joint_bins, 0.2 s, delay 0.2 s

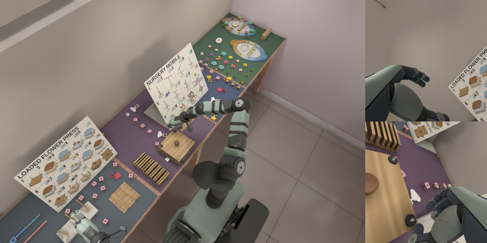R joints 143 59 15 109 20 -7 -76, 493 -319 89, 0 0 -100, 86 50 0, 19, tips 14 17 90, 14 61 92, 6 36 62, -8 34 55. L joints 156 101 83 139 72 15 -55, 421 368 386, 71 0 -71, -71 -1 -71, 63, tips 12 -1 105, 20 -77 105, 5 -77 106, -8 -34 55. Torso joints 672. Base. Camera 31 314 1407, 29 -45 -84, -80 -59 4

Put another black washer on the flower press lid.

131 138 116 114 125 115 110 63 128 128 128 128 128 128 128 128 128 128 128 128 128 128 128 128 128 128 128 200 128 128 128 128 128 128 128 128 128 128 128 128 128 128 128 128
